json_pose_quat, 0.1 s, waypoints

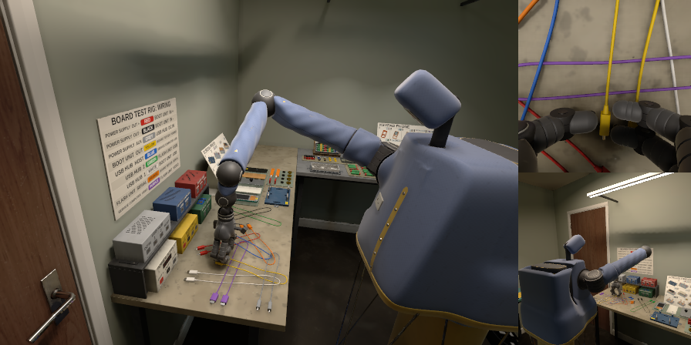R 681 -87 13, 0 0 -100, 27 96 0, 15, tips 0 -19 158, 15 18 160, -15 18 160. Base. Camera 532 771 739, 4 -92 -38, -100 -6 5
{"arm": {"position": [0.681, -0.087, 0.013], "rotation": [0.002, 0.138, 0.990, 0.000], "gripper": 0.015, "thumb": [0.000, -0.019, 0.158], "index": [0.015, 0.018, 0.160], "middle": [-0.015, 0.018, 0.160]}, "base": [0.000, 0.000, 0.000]}

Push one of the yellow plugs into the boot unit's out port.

{"arm": {"position": [0.680, -0.088, 0.007], "rotation": [0.004, 0.145, 0.989, 0.000]}, "base": [0.000, 0.000, -0.001]}
